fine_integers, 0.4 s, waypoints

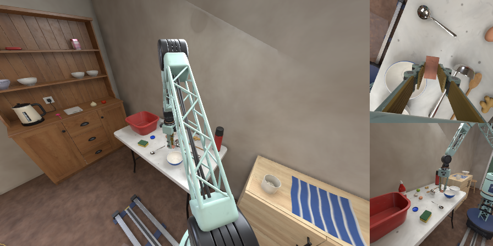R 665 -463 866, 2 -1 -100, 34 -94 2, 37. Base. Camera 35 139 1633, 52 -67 -53, -79 -61 0
66454,-46330,86578,30802,5378,329,3673,0,0,0

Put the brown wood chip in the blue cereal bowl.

56970,-41101,84745,30961,5408,13,2726,2,3,0
